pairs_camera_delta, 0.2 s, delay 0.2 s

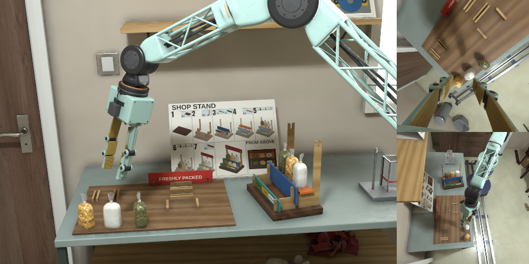R -253 106 1487, -26 92 29, 65 39 -65, 66. Base. Camera 743, -3 -95 -31

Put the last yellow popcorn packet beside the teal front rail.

position x=-69 y=+21 z=-4 rotation rx=-7.6 ry=-3.5 rz=-4.2 | base forward=+0 left=+0 turn_left=+0.0
